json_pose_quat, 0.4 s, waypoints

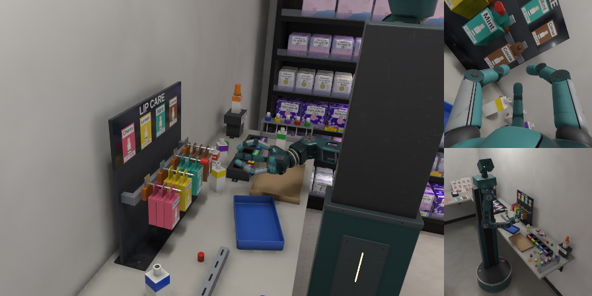R 24 398 205, -24 97 7, 84 17 52, 36, tips 0 -26 152, 23 13 152, -23 13 152. Base. Camera -1019 153 708, 88 26 -41, 30 -95 5
{"arm": {"position": [0.024, 0.398, 0.205], "rotation": [0.434, -0.259, -0.630, -0.589], "gripper": 0.036, "thumb": [0.000, -0.026, 0.152], "index": [0.023, 0.013, 0.152], "middle": [-0.023, 0.013, 0.152]}, "base": [0.000, 0.000, 0.000]}

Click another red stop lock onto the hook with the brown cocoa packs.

{"arm": {"position": [0.108, 0.395, 0.203], "rotation": [0.289, -0.115, -0.699, -0.644], "gripper": 0.035}}
